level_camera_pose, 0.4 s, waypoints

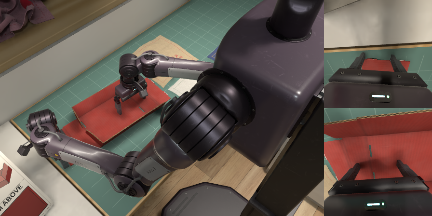R -94 964 767, -1 100 1, -74 0 -67, 110. L -330 967 527, 1 100 0, -64 1 77, 75. Base. Camera 979, 2 79 61, 100 -3 0
R476741442499600501426500433110 L418742382501600500436501577075 B500500500

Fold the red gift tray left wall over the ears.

R477745441500600500425500434110 L419742383501600499437501577075
